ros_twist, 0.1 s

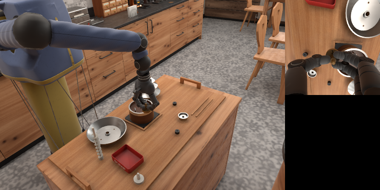R 782 -36 159, 0 1 -100, -99 14 0, 4, tips 0 -16 158, 15 11 160, -15 9 160. Base. Camera 1296 -821 863, -47 69 -55, 85 51 -8

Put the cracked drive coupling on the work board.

twist: {linear: {x: 0.159, y: -0.135, z: -0.082}, angular: {x: 0.00, y: 0.00, z: 0.00}}
gripper: {position: 0.001}
thumb: {thumb_x: 0.000, thumb_y: 0.000, thumb_z: 0.000}
index: {index_x: 0.000, index_y: 0.000, index_z: 0.000}
middle: {middle_x: 0.000, middle_y: 0.000, middle_z: 0.000}
cmd_vel: {linear: {x: 0.000, y: 0.000}, angular: {z: 0.00}}
